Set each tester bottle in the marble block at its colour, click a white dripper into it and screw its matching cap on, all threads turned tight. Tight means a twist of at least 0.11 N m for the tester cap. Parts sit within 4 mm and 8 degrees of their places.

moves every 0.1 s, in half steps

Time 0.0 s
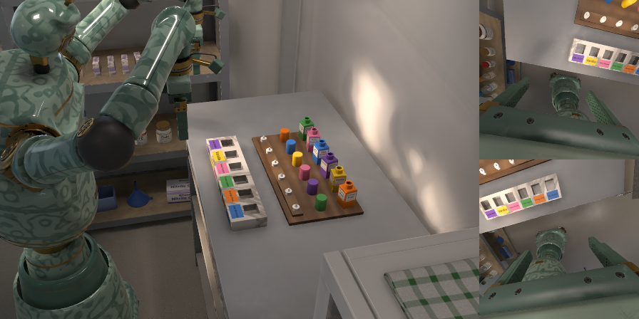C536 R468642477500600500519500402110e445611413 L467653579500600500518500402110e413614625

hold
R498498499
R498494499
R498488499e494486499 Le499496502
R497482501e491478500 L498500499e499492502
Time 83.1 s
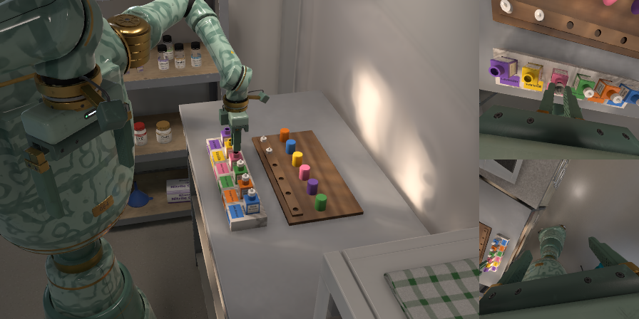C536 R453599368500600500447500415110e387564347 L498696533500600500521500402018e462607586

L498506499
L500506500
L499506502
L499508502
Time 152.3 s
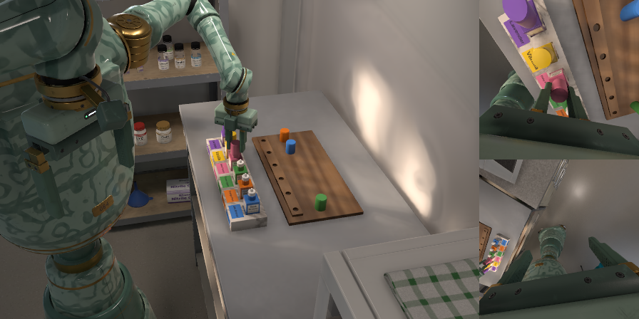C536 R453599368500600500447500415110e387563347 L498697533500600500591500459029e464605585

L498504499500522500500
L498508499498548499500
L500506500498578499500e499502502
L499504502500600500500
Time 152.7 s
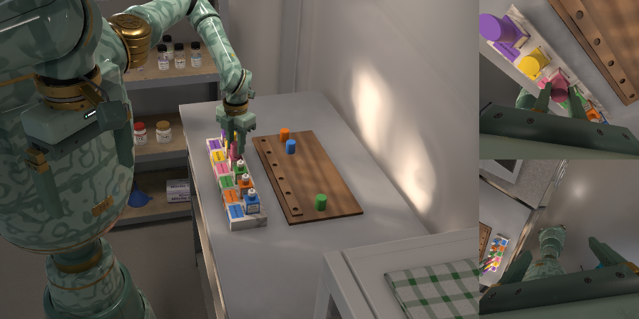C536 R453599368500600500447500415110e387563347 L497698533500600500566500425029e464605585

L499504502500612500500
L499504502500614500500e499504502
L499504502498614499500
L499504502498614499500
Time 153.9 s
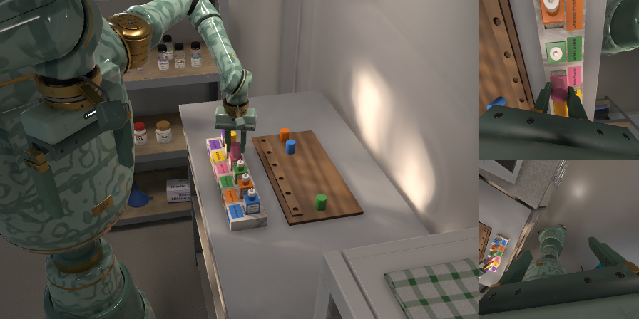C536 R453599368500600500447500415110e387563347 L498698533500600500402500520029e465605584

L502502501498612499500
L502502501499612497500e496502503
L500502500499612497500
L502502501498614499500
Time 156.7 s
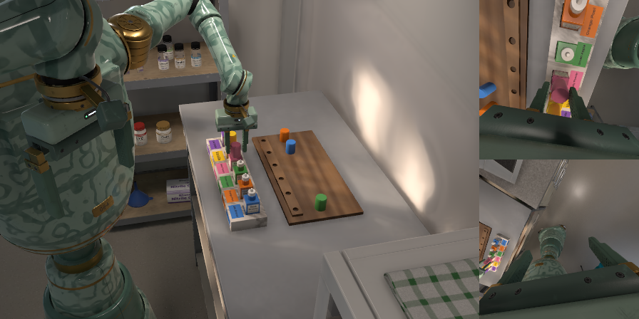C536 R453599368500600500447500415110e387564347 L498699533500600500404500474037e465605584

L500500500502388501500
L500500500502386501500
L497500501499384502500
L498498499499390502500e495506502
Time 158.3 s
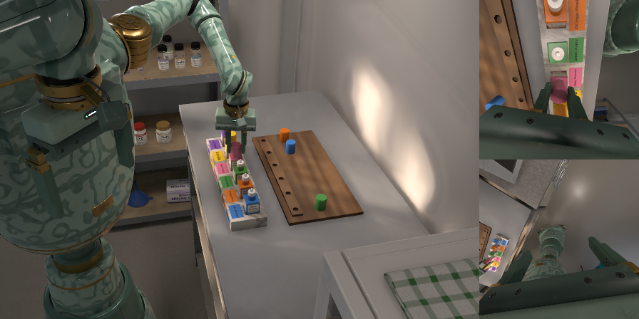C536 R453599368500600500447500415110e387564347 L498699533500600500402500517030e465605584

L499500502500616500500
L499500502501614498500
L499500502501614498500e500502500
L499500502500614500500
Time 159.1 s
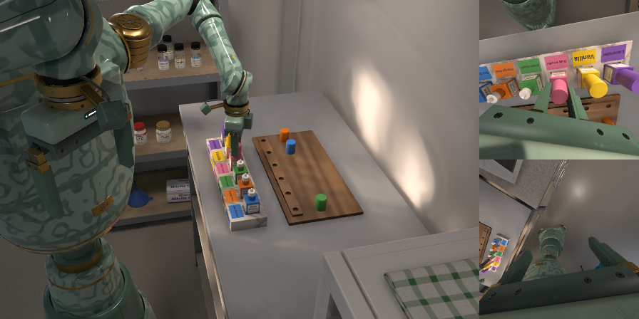C536 R453599368500600500447500415110e387563347 L498699533500600500527500596030e466605584

L500500500499616497500
L500500500498610499500
L500500500500590500500e499500502
L500500500501566498500
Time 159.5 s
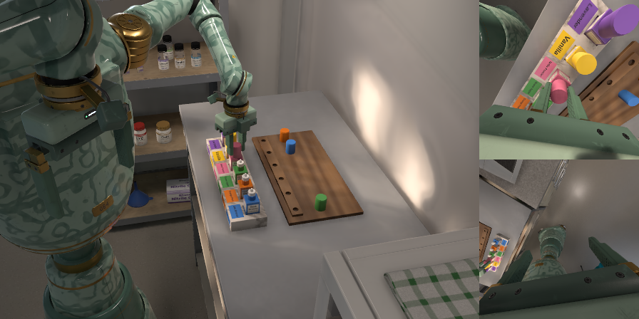C536 R453600368500600500447500415110e387563347 L498699533500600500584500554030e466605584

L500500500498536499500
hold
L500500500500502500500
hold
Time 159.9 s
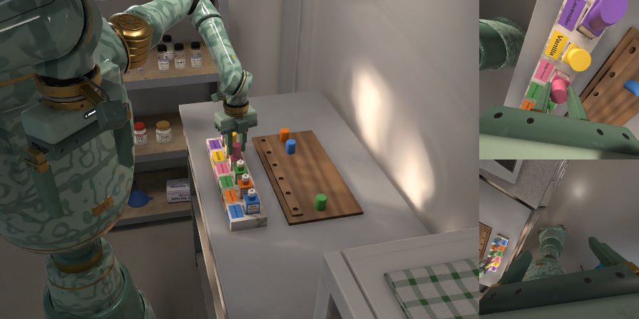C536 R453599368500600500447500415110e387563347 L498699533500600500589500545030e466605584

hold
L500500500500476500510
L500500500500450500507
L500500500500420500500
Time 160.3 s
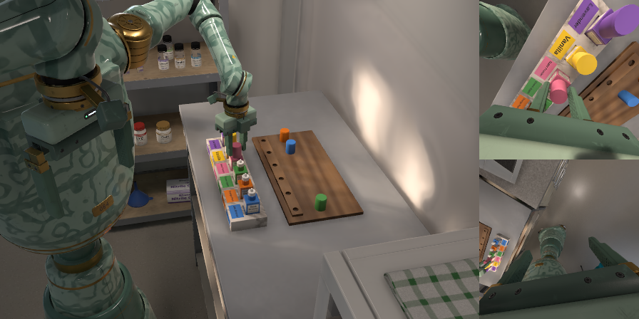C536 R453599368500600500447500415110e387564347 L498699533500600500576500565037e466605584

L500498500500398500500e497504501
L498498499500388500500
L498498499502386501500
L500500500501386503500e499504502
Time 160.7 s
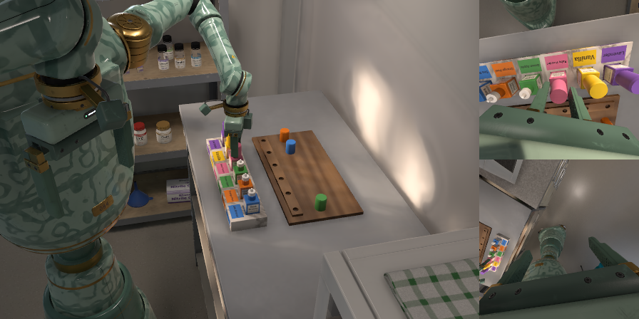C536 R453599368500600500447500415110e387563347 L498699533500600500505500600037e466605584

L500500500500386500500
L499500502500386500500
L497500501502386501500
L500498500501384503500e500504500
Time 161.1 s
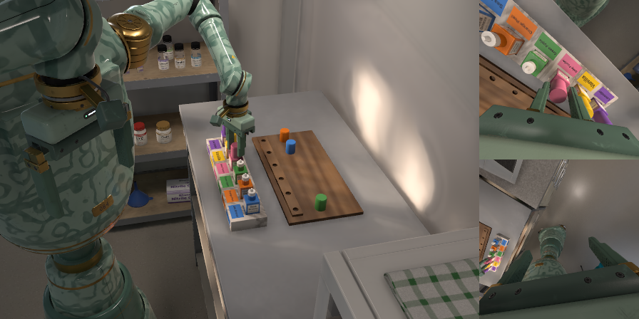C536 R453599368500600500447500415110e387563347 L498699533500600500429500570037e466605584

L501498498499386502500
L500500500500388500500
L499500502502386501500
L497500501502388501500e499502502
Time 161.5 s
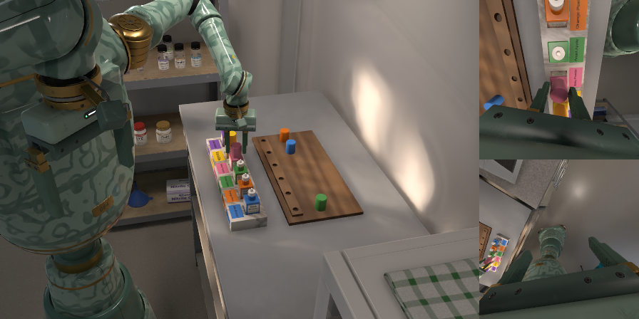C536 R453599368500600500447500415110e387564347 L498699533500600500400500495037e466605584

L500500500500386500500
L500498500500386500500
L500500500501386503500e499504502
L498500499499386502500
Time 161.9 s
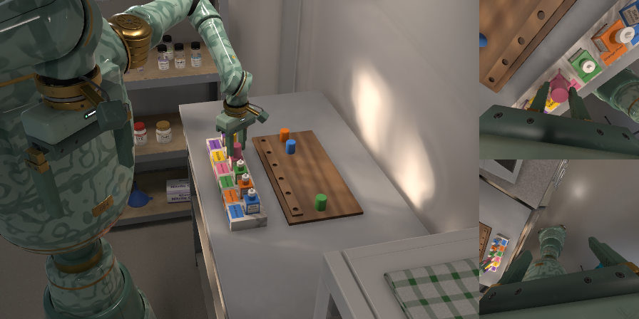C536 R453600368500600500447500415110e387564347 L498699533500600500437500423037e465605584

L500500500500390500500
L500498500500410500500
L500498500499438502488
L498500499500488500500
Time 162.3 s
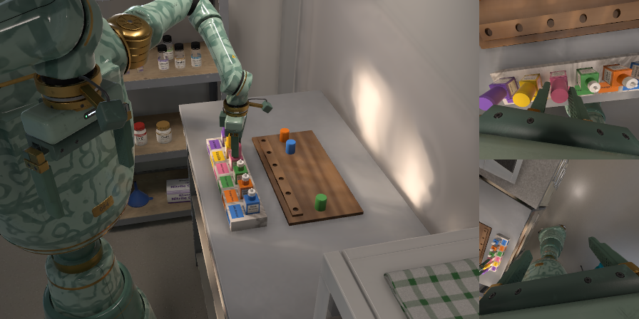C536 R453599368500600500447500415110e387564347 L498699533500600500488500401029e465605584

L500500500500534500500e496508503
L500500500500576500500
L500500500500602500500
L499500502498612499494
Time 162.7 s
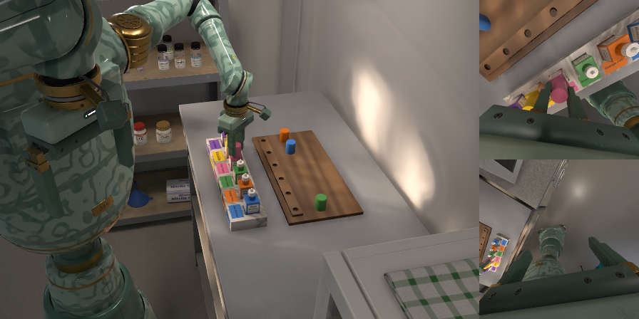C536 R453599368500600500447500415110e387563347 L498699533499600500436500424029e465606584

L500500500498614499500
L500500500499614497500e501502498
L500500500499614497500
L500500500498612499500
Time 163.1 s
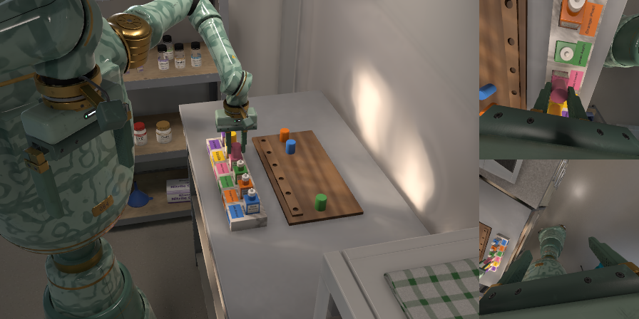C536 R453599368500600500447500415110e387563347 L498699533500600500400500496029e465605584

L500500500500612500500e499502502
L498500499501614498500
L498500499498612499500
L500500500498614499500
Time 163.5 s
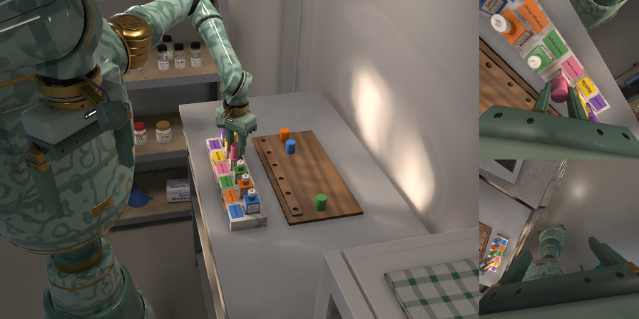C536 R453599368500600500447500415110e387564347 L498699533500600500430500571029e466605584

L500500500500614500500e499502502
L498500499500612500500
L498500499498612499500
L498500499498614499500
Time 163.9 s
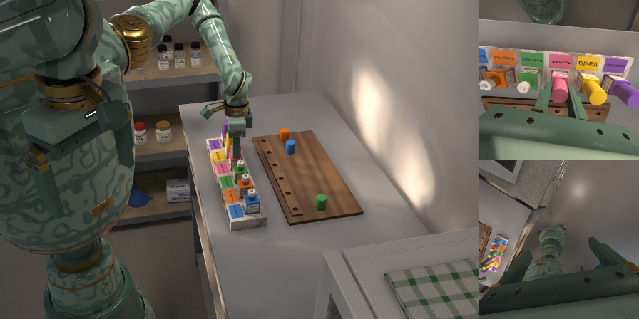C536 R453599368500600500447500415110e387564347 L498699533500600500505500600029e466605584

L498500499500608500500e499502502
L500500500500584500500
L499500502500554500500
L499500502500534500500
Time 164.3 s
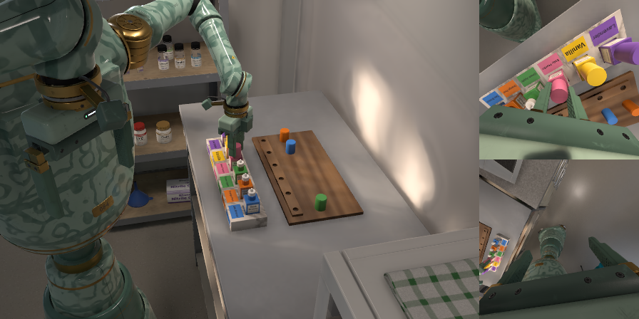C536 R453599368500600500447500415110e387564347 L498699533500600500554500584030e466605584

L500500500500524500500
hold
hold
hold
L499500502500502500511
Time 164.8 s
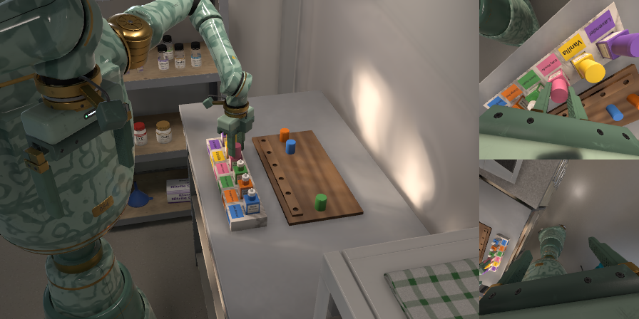C536 R453599368500600500447500415110e387564347 L498699533500600501560499580029e466605584

hold
hold
hold
hold
hold
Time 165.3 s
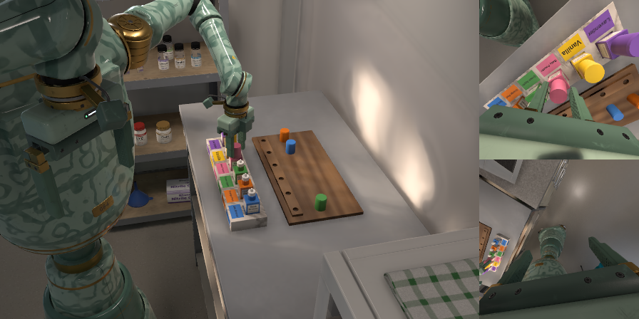C536 R453599368500600500447500415110e387564347 L498700533500600501561500579040e466605584

L500470500500480500500
L502442501500456500500
L515434510500430500500
L532444521500412500503e475490510
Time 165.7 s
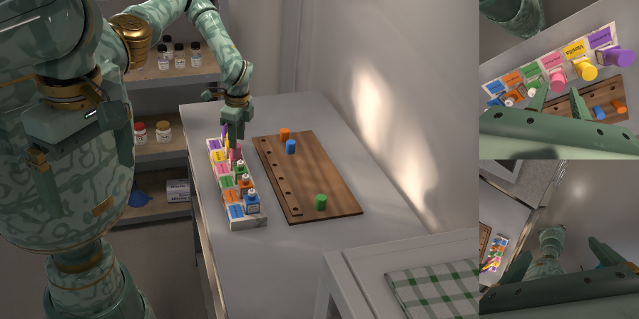C536 R453599368500600500447500415110e387564347 L499690534500600500535499594040e461602586

L555470533499402502500e491502504
L572500544499398502500
L577520547502400501500
L577528547502400501500
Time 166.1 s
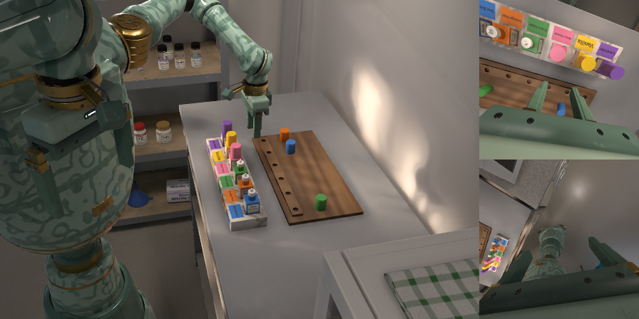C536 R453599368500600500447500415110e387564347 L512688543499600500463500593043e463603585

L574530545500402500500
L571534546501402498500
L571538546503400499500
L571542546503402499500
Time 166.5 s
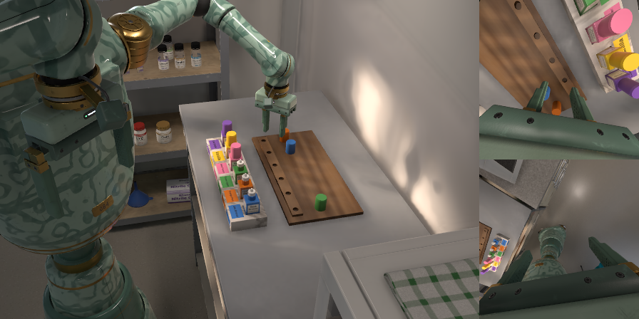C536 R453599368500600500447500415110e387564347 L528696552499600500411499545043e472606581

L565542540501420498500
L554542535501442498500
L536538525501470498500
L521532515
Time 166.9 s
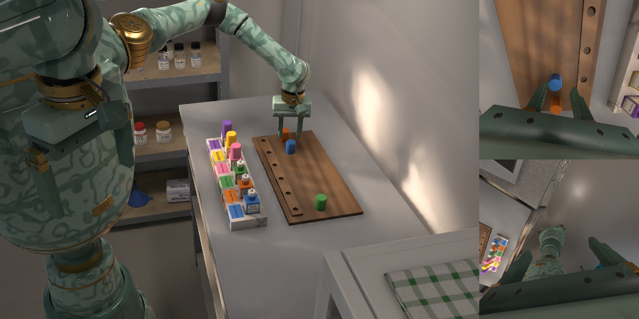C536 R453599368500600500447500415110e387564347 L539704560500600500400500502043e481610576

L510518507
hold
hold
L498498499500500500500
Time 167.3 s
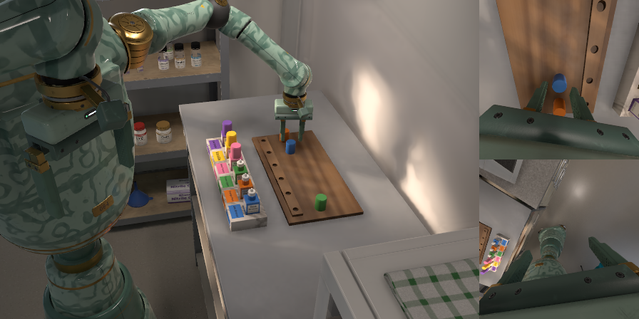C536 R453599368500600500447500415110e387564347 L540707561500600500400500502043e482611575

hold
hold
hold
L498516499
L498530499
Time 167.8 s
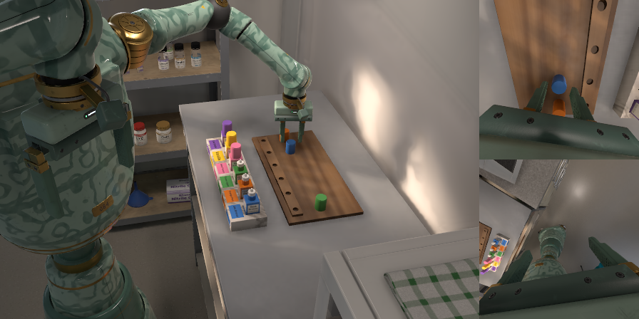C536 R453599368500600500447500415110e387563347 L540709560500600500400500502043e483612574

L500534500
L500528500
L498518499
L498510499
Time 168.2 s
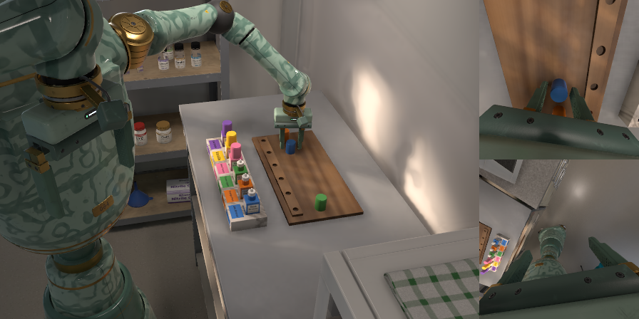C536 R453599368500600500447500415110e387564347 L540714560500600500400500502043e485614572

hold
hold
L500498500500500500481
hold
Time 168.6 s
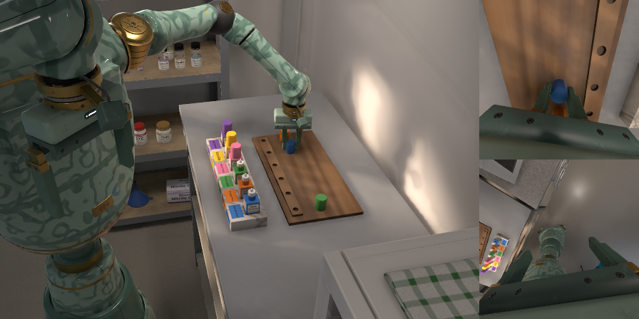C536 R453599368500600500447500415110e387564347 L540714560500600500400500502029e485614572

hold
hold
L499500502500500500494
hold
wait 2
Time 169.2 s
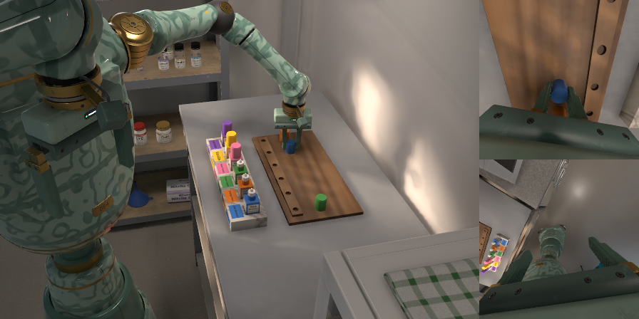C536 R453599368500600500447500415110e387564347 L540715561500600500400500502029e485614572

L494468486500482500500
L486438470500462500500
L474426446500440500500
L464434425499424502500
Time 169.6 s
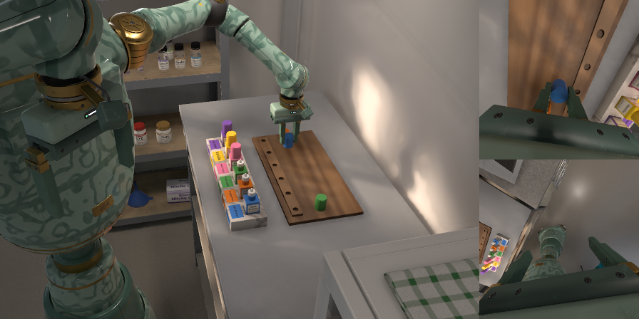C536 R453599368500600500447500415110e387563347 L536703552501600500405501469029e481610576

L460444412499416502500
L457452408498414504500
L455458403498412504500
L455462403498414504500
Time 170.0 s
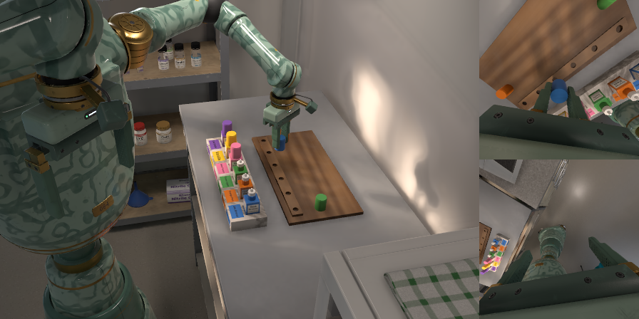C536 R453599368500600500447500415110e387564347 L528693533500600500441500419029e479608577

L453466399501414503500
L453468399501414503500
L454474397499412502500
L453478399499412502500e544516462
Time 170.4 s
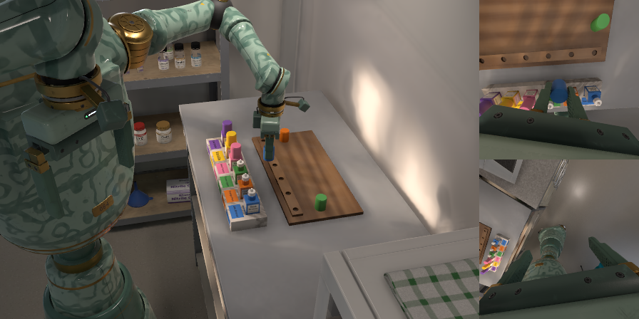C536 R453599368500600500447500415110e387563347 L519687511500600500500500400029e485611573

L453484399499412502500e550514451
L455490400500416500500e554512442
L456506406499430502500
L462520417499448502500
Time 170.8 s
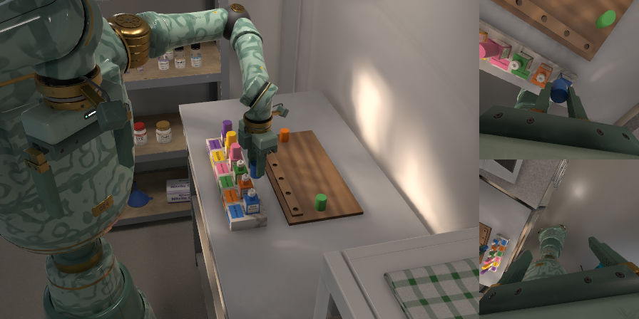C536 R453600368500600500447500415110e387563347 L510687490500600500552500414029e496614561

L475534449499472502500
L489540481
L496528498
hold
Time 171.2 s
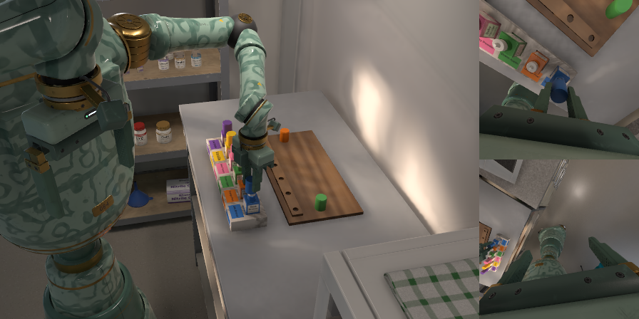C536 R453599368500600500447500415110e387563347 L508693486500600500558500419029e500618555

hold
hold
hold
hold
L502506501
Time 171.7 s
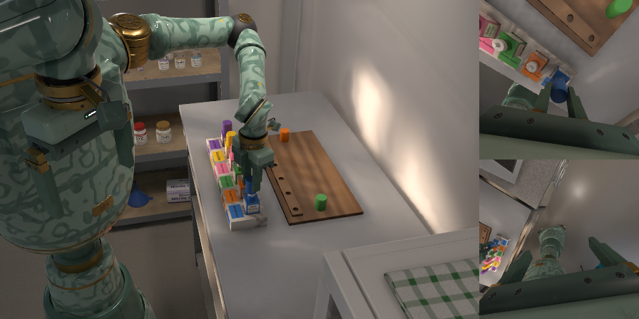C536 R453599368500600500447500415110e387563347 L508693486500600500558500419029e500618555

L504512500
L503512499
L501510498
L500510500
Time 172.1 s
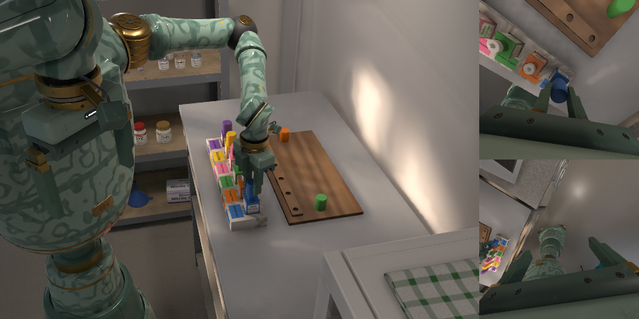C536 R453600368500600500447500415110e387563347 L509696486500600500558500419029e500619554

L499510502
hold
hold
hold
L499502502
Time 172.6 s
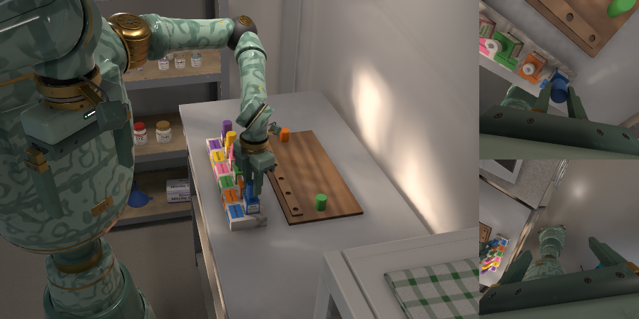C536 R453600368500600500447500415110e387563347 L509696486500600500558500419029e500619554

L499496502
hold
hold
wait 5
L497502501
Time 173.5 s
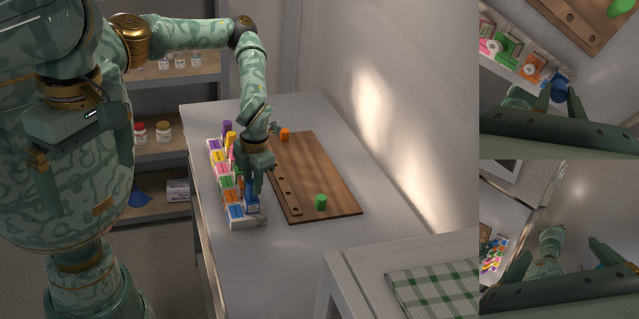C536 R453599368500600500447500415110e387563347 L509696486500600500558500419029e500619554

L497506501
L500506500
L500506500
hold
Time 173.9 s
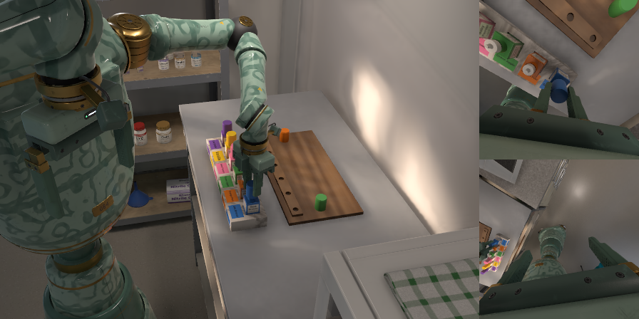C536 R453599368500600500447500415110e387563347 L509697486500600500558500419029e500619554

hold
hold
L500504500500522500500
L500508500500550500500
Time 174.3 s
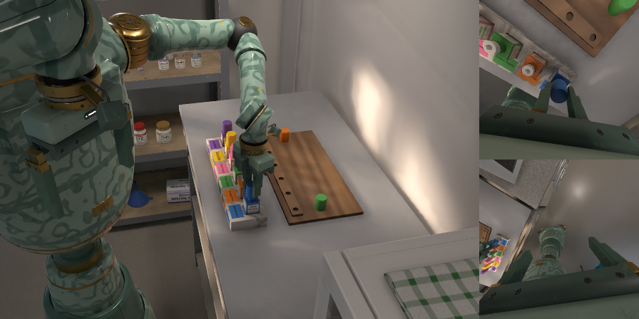C536 R453599368500600500447500415110e387563347 L509698486500600500553500415029e500620554

L500508500498578499500
L500506500498600499500
L500504500498612499500
L500504500500614500500
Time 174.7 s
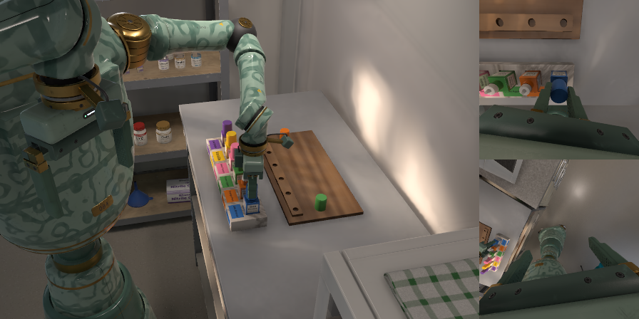C536 R453599368500600500447500415110e387563347 L509698486500600500489500401029e500620554

L500504500500614500500e504496497
L498504499498614499500
L498504499498614499500
L500504500498614499500
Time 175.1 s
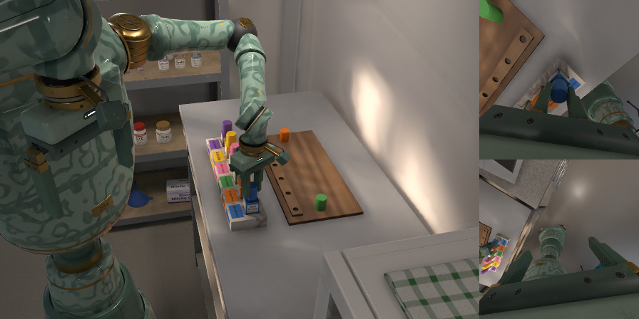C536 R453599368500600500447500415110e387564347 L508698486500600500419500441029e500620554

L500504500498616499500
L500504500498614499500
L500504500499614497500
L500504500498616499500
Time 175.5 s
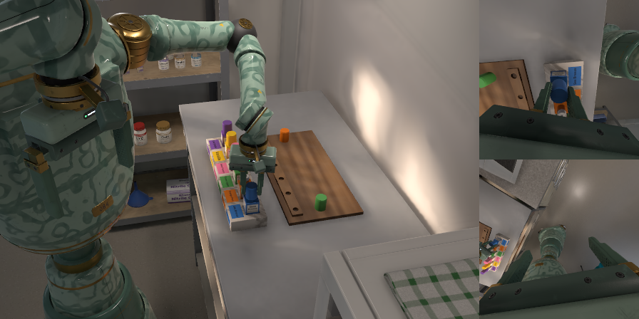C536 R453599368500600500447500415110e387564347 L508698486500600500402499520029e500621554

L500504500498616499500
L500504500498614499500
L500504500498614499500e501498498
L500504500498614499500
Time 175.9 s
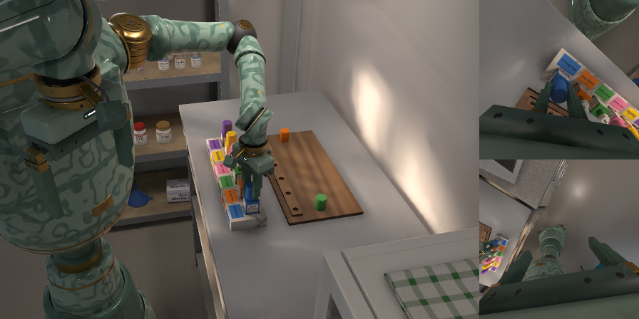C536 R453599368500600500447500415110e387563347 L508698486500600501449499586029e500621554

L500504500498614499500
L500504500496614498500
L500502500498614499500
L500502500498614499500
